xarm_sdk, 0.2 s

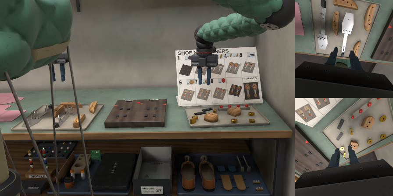R 826 -325 162, 0 0 -100, -1 -100 0, 26. L 616 304 200, -1 0 -100, 22 -98 0, 37. Base. Camera -509 -623 507, 88 38 -29, 38 -92 -5
right.set_servo_cartesian([826.2, -325.0, 162.5, -179.8, 0.3, -0.3])
right.set_gripper_position(202)
left.set_servo_cartesian([616.3, 303.7, 199.8, -179.9, 0.3, 12.8])
left.set_gripper_position(284)
base.move(0.0, 0.0, 0.0)

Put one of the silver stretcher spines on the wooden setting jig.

right.set_servo_cartesian([843.0, -355.8, 127.7, -179.8, -0.1, -0.8])
left.set_servo_cartesian([614.8, 295.2, 150.3, -179.9, -0.1, 14.6])
base.move(0.0, 0.1, 0.0)
